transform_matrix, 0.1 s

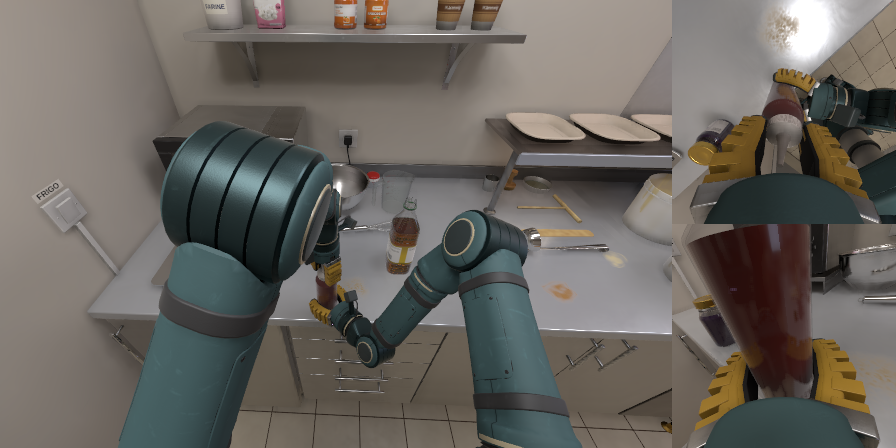R 533 51 63, 75 64 -17, 65 -76 1, 51. L 523 48 193, 0 -1 -100, -79 -61 1, 34. Camera 94 4 714, 76 3 -65, 4 -100 0
right matrix: 0.124 0.647 0.753 0.533 0.113 -0.763 0.637 0.051 0.986 0.006 -0.168 0.063; gripper: 0.051
left matrix: 0.608 -0.794 -0.002 0.523 -0.794 -0.608 -0.009 0.048 0.006 0.007 -1.000 0.193; gripper: 0.034

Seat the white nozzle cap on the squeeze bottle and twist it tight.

right matrix: 0.128 0.646 0.753 0.534 0.115 -0.763 0.636 0.051 0.985 0.005 -0.172 0.062; gripper: 0.041
left matrix: 0.608 -0.794 -0.006 0.521 -0.794 -0.608 -0.010 0.050 0.004 0.011 -1.000 0.190; gripper: 0.023
